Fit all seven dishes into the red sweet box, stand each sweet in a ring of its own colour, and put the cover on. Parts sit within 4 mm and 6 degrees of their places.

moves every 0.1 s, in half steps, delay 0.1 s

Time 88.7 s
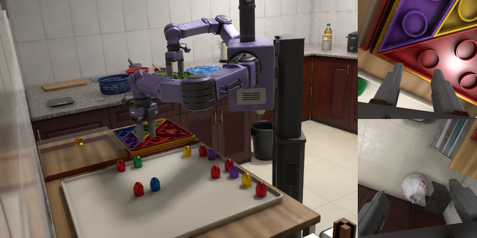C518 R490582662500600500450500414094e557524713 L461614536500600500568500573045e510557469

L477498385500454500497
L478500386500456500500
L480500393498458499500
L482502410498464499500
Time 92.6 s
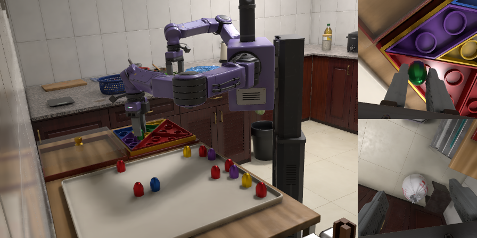C518 R490582662500600500450500414094e557524713 L455610544500600500533500595029e504555473

L501500641e423494600
L502500639e431496603
L501500634e438498607
L503502625e449498603
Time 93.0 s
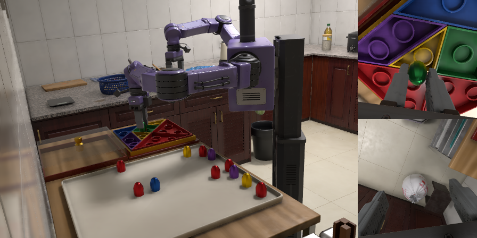C518 R490581662500600500450500414094e557524713 L455610566500600500533500595029e491553488

L501508605e462504587
L501514582
L501514554
L499514530
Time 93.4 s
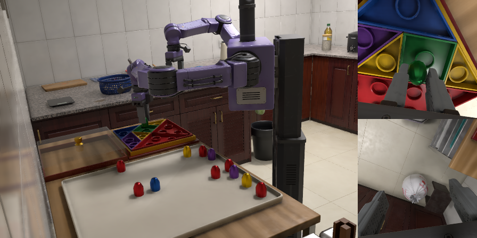C518 R490581662500600500450500414094e557523713 L455611583500600500533500595029e484554503

hold
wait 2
L500500500
hold
hold
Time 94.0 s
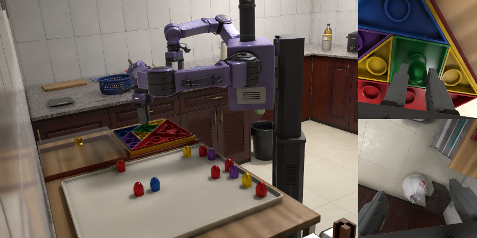C518 R490582662500600500450500414094e557523713 L455613586500600500533500595029e483554506

L500506500
L498514499
L498522499
L498528499
L501528498
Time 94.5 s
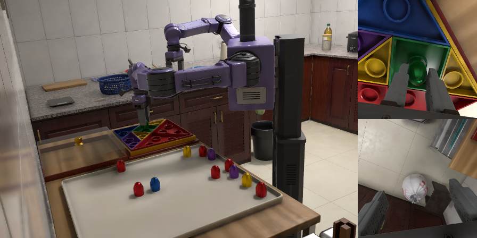C518 R490581662500600500450500414094e557523713 L455615585500600500533500595029e483555506

L501524498
L500518500
L500512500
hold
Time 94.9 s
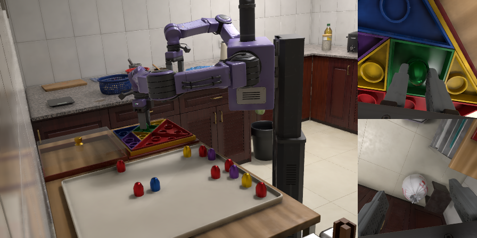C518 R490581662500600500450500414094e557523713 L455619585500600500533500595029e483557506

L500504500500500500510
L500502500500500500508
hold
hold
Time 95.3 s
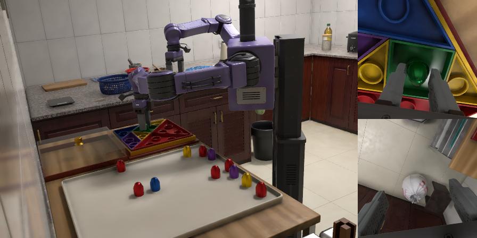C518 R490581662500600500450500414094e557523713 L455620585500600500533500595037e483557506

L500498500
L500488500
L501474498
L501458496e499486494
L499448489
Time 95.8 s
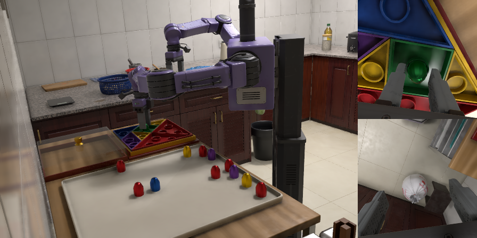C518 R490582662500600500450500414094e557523713 L455617585500600500533500595037e483557506

L494450465500498500500
L490460436
L484474404498496499500
L480486377498494499500e542498408
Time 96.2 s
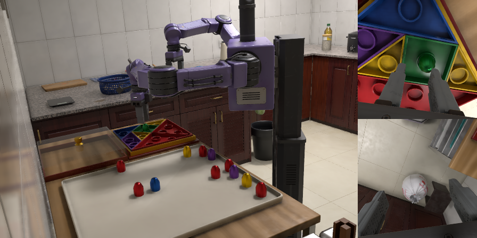C518 R490582662500600500450500414094e557524713 L454610579500600500532500595037e484553502

L478494360498494499500e553508397
L477498352500494500505e561510400
L477500352500494500500e567510402
L478502350498494499500e568510414
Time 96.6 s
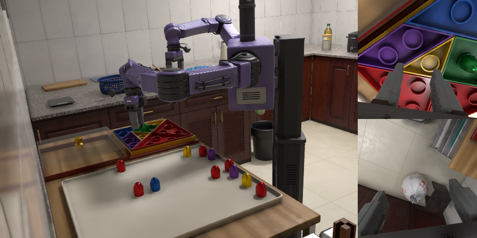C518 R490582662500600500450500414094e557523713 L450609557500600500529500596042e492553487

L477500352498492499500
L477500349
L477500349500492500500
L477500352
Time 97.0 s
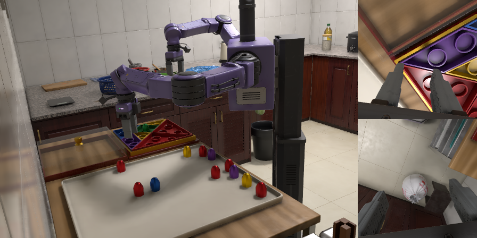C518 R490582662500600500450500414094e557524713 L447609533500600500525500597042e503555474

L477502355499494502500
L480506364497494500500
L482514384497494500500
L485522406e528510481
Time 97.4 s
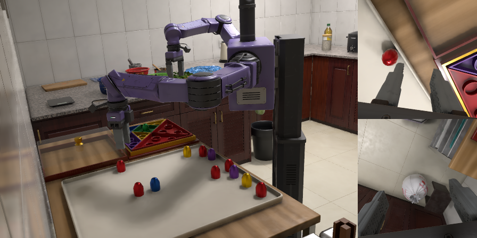C518 R490581662500600500450500414094e557524713 L444609511500600500522500598042e514555466

L490526436500496500500e519512489
L495524461
hold
L501508493
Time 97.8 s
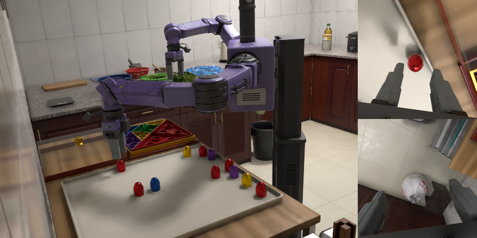C518 R490581662500600500450500414094e557524713 L442613500500600500520500598042e518556464

hold
hold
hold
L497506500
L497514500
